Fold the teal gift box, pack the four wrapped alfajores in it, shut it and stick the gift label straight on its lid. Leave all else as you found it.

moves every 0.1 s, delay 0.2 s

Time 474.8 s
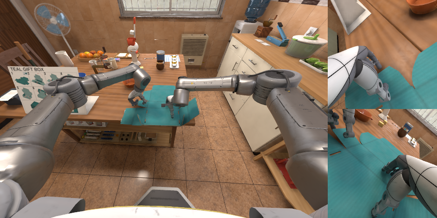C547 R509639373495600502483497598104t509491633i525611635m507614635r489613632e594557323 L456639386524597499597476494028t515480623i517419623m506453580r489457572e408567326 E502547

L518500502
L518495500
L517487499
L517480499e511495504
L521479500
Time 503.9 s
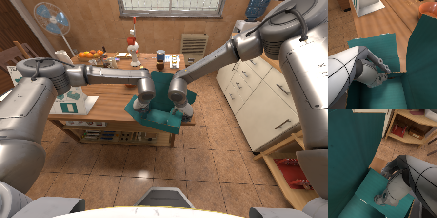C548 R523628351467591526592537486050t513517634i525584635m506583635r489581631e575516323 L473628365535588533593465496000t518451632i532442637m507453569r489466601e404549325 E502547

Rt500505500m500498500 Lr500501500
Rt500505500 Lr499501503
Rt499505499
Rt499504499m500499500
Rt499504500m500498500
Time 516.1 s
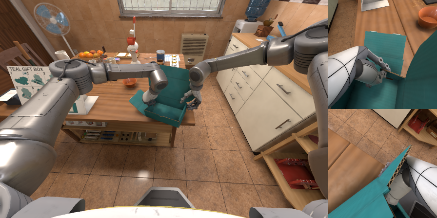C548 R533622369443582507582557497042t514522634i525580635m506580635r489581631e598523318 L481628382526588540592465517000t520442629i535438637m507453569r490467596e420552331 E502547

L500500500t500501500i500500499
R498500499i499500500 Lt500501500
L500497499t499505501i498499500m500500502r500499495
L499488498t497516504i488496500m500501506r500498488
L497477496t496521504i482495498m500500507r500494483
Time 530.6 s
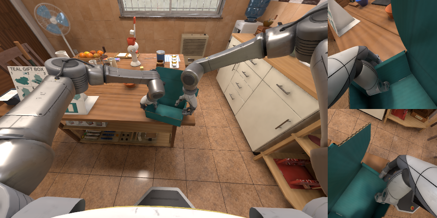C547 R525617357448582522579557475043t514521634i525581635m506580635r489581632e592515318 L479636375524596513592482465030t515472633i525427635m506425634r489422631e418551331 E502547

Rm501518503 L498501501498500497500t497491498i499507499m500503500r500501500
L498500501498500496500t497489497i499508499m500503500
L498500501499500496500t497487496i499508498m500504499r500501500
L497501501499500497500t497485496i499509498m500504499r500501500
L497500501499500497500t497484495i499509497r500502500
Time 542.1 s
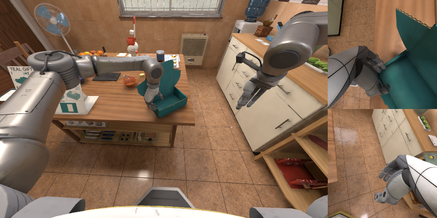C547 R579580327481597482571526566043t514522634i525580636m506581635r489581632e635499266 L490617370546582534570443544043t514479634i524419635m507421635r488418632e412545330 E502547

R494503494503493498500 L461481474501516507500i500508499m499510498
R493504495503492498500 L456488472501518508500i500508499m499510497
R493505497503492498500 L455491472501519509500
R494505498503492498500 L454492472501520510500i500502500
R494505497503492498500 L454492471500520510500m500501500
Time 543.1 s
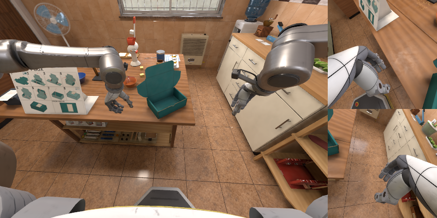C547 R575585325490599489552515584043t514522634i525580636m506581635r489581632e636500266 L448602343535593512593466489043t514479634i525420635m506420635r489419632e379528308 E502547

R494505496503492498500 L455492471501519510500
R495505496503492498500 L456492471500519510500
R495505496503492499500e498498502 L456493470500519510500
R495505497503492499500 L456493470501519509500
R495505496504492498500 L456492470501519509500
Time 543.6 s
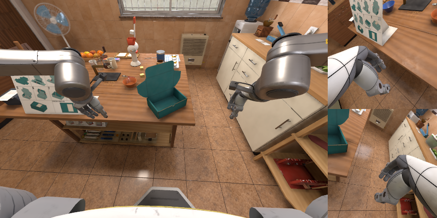C547 R573588324495600493540509591043t514522634i525580636m506581635r489581632e636501267 L426598329523597504589480459043t514479634i525420635m507420635r489419632e362521283 E502547

R495505496504492498500 L456492470500519509500
R495505496503492498500 L457492471500519509500
R496505497503492499500 L457492471501519509500
R497504497502494499500 L468494477501514507500
L486496488501506504500e502503470
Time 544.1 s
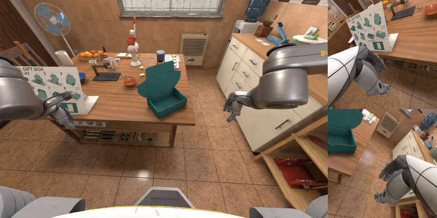C547 R570592323500600499524501597043t514522634i525580636m506581635r489581632e636501269 L399595312506600499568496427043t514479634i525420635m507420635r489419632e351519242 E502547

hold
hold
hold
hold
hold
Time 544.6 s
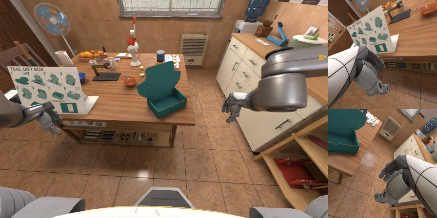C547 R569593323500600500521500598043t514522634i525580636m506581635r489581632e636501269 L393594307500600500561500421043t514479634i525420635m507420635r489419632e351520224 E502547

R502499498
L501499499
hold
hold
hold
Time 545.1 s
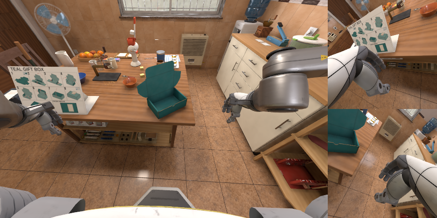C547 R569593323500600500521500598043t514522634i525580636m506581635r489581632e636501268 L393593307500600500561500421043t514479634i525420635m507420635r489419632e351520224 E502547

R500498499 L500498499
R500494499e499494501 L500494499e500494502
R501488499e499487501 L501487499e500488502
R501482499e499482501 L501482499e500482502
R500477499e500480500 L500478499e500480501
R500473499e501479498 L500473499e500480499
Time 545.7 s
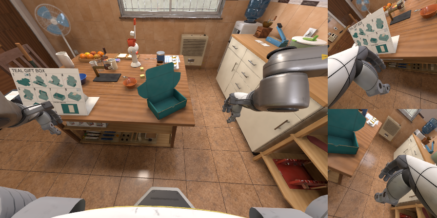C547 R570592323500600500521500598043t514522634i525580636m506581635r489581632e636502268 L393593307500600500561500421043t514479634i525420635m507420635r489419632e352520224 E502547

R501476499e500479499 L501475499e500479500
R501479499e500480501 L501479499e500479502
R500480499e500480502 L500480499e500480502
R500479499e500479501 L500478499e500480501
R501478499e500479500 L500478499e500479501
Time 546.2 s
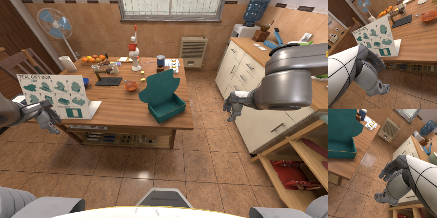C547 R569591323500600500521500598043t514522634i525580636m506581635r489581632e636502267 L393592307501600500561500421043t514479634i525420635m507420635r489419632e352521224 E502547

R501478499e500479500 L501478499e500479502
R500480499e499480502 L501479499e500479502
R500481499e499481502 L501481499e500481502
R501482499e500481502 L500482499e499482502
R501479499e500480501 L500479499e499480502
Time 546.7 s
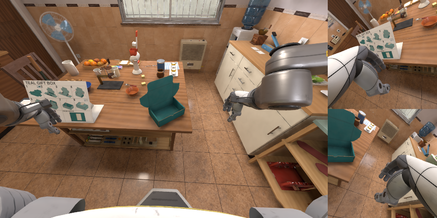C547 R569591323500600500521500598043t514522634i525580636m506581635r489581632e636502267 L393591307500600500561500421043t514479634i525420635m507420635r489419632e352520224 E502547

R500477499e500478501 L501477498e500478502
R500478499e499478501 L501478498e500478502
R501480499e499479501 L500479499e500479502
R501481499e500481501 L500480499e500480502
R500480499e500481502 L501480499e500480502
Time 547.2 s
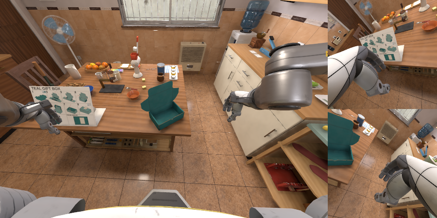C547 R569591323500600500521500598043t514522634i525580636m506581635r489581632e636502267 L393592307500600500561500421043t514479634i525420635m507420635r489419632e352521224 E502547

R500483498e499481503 L501483499e499480504
R501488498e498483505 L500487499e499482505
R501493499e499490504 L500493499e499490504
hold
hold
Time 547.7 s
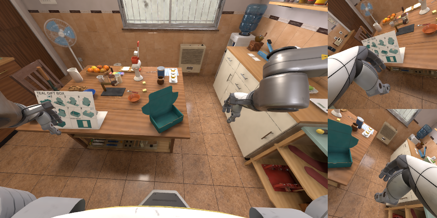C547 R570593323500600500521500598043t514522634i525580636m506581635r489581632e636502268 L393593307500600500561500421043t514479634i525420635m507420635r489419632e352520224 E502547

hold
hold
B500499501
B501494504
B502487509
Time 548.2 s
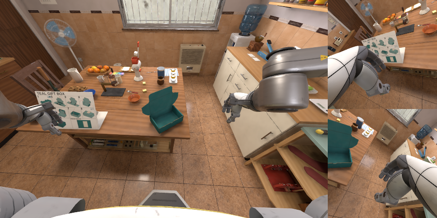C547 R570593323500600500521500598043t514522634i525580636m506581635r489581632e636501268 L393594307500600500561500421043t514479634i525420635m507420635r489419632e351520224 E502547

B503480515
B503472520
B504464526
L503498498500500500500 B506457531
B507452536
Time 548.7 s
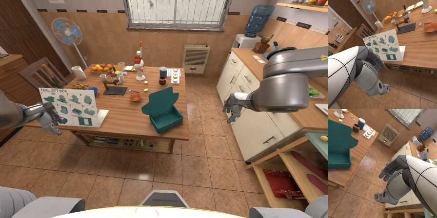C547 R570593323500600500521500598043t514522634i525580636m506581635r489581632e636502267 L394594307501600500561500421043t514479634i525420635m507420635r489419632e351520226 E502547

B508446540
B509441544
B510437546
L501499499 B511433549
R502500499 B511431551
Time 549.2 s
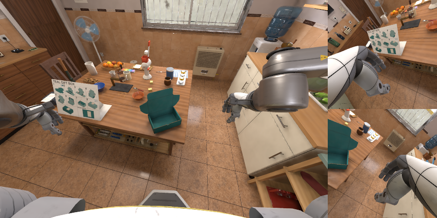C547 R570593323500600500521500598043t514522634i525580636m506581635r489581632e634502266 L393594307501600500561499421043t514479634i525420635m507420635r489419632e349520227 E502547

B512429552
B512428553
B511430552
B511431551
B511432550
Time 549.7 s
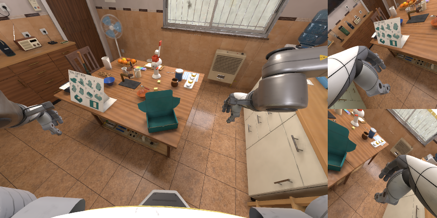C547 R569593323500600500521500598043t514522634i525580636m506581635r489581632e633501266 L393594308501600500561500421043t514479634i525420635m507420635r489419632e348520227 E502547

B510436547
B509440544
B509443542
B508449538
B506455533
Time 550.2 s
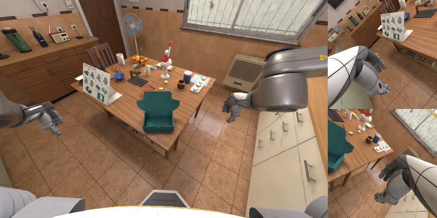C547 R569593323500600500521500598043t514522634i525580636m506581635r489581632e633501266 L393593307501600500561500421043t514479634i525420635m507420635r489419632e348520227 E502547

B505462528
B504469523
B503477517
B502484511
B501492505
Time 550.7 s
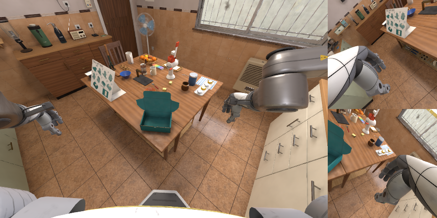C547 R569593323500600500521500598043t514522634i525580636m506581635r489581632e634501268 L393593307500600500561500421043t514479634i525420635m507420635r489419632e349520225 E502547

B501496503
B503493505
B506487510
B508480515
B510472520
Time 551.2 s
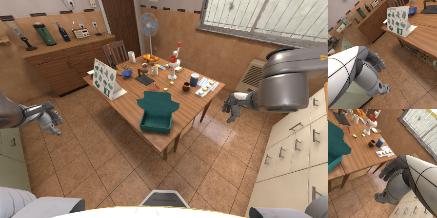C547 R570593323501600500521500598043t514522634i525580636m506581635r489581632e637501268 L393594307501600500561499421043t514479634i525420635m507420635r489419632e352520225 E502547

B513466524
B516460529
B518455533
B520451536
B522446539
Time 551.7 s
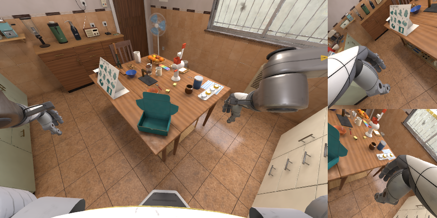C547 R570593323500600500521500598043t514522634i525580636m506581635r489581632e634502266 L393594308501600500561500421043t514479634i525420635m507420635r489419632e349520226 E502547

B524442542
B526438545
B527436547
B527435548
B527434548
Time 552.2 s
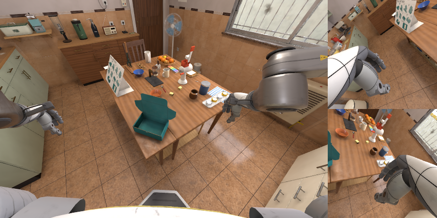C547 R570593323500600500521500598043t514522634i525580636m506581635r489581632e636502269 L393594308501600500561500421043t514479634i525420635m507420635r489419632e352520225 E502547

B528433549
B528433549
B528434548
B527436546
B526438545
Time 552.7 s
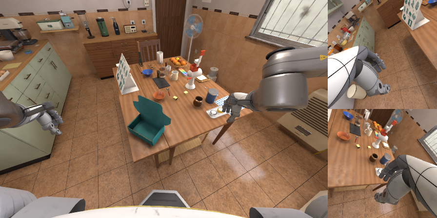C547 R569593323500600500521500598043t514522634i525580636m506581635r489581632e633501265 L393594307501600500561500421043t514479634i525420635m507420635r489419632e348520226 E502547

B524441543
B522444541
B520449537
B519454534
B517459530
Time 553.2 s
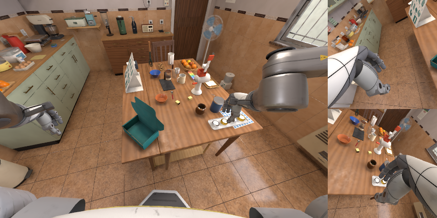C547 R569593323500600500521500598043t514522634i525580636m506581635r489581632e633501266 L393593307501600500561500421043t514479634i525420635m507420635r489419632e348520225 E502547

B514465525
B511471521
B509477517
B506484512
B503491507
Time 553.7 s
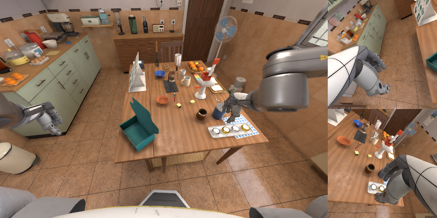C547 R569593322500600500521500598043t514522634i525580636m506581635r489581632e634501267 L393593307500600500561500421043t514479634i525420635m507420635r489419632e349520224 E502547

hold
hold
hold
hold
hold
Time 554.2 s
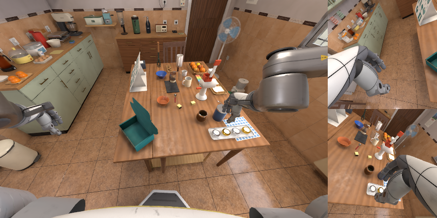C547 R570593323500600500521500598043t514522634i525580636m506581635r489581632e636501268 L393594307501600500561500421043t514479634i525420635m507420635r489419632e352520224 E502547

hold
hold
hold
hold
E494503
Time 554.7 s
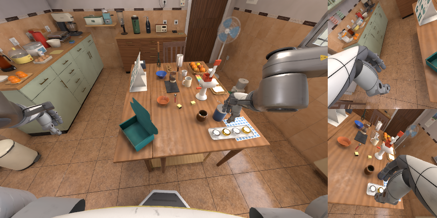C547 R569593323500600500521500598043t514522634i525580636m506581635r489581632e636501268 L393594307501600500561500421043t514479634i525420635m507420635r489419632e351520224 E502547

E475516
E450532
E434543
E439539
hold
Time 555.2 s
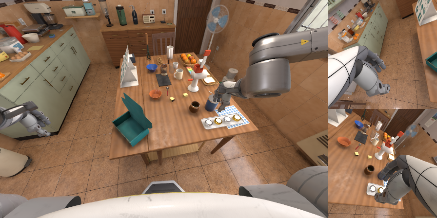C552 R557591331500600500509500600043t514522634i525580636m506581635r489581632e630500286 L384592295501600500570500429043t514479634i525420635m507420635r489419632e353518207 E495552

hold
hold
hold
hold
hold
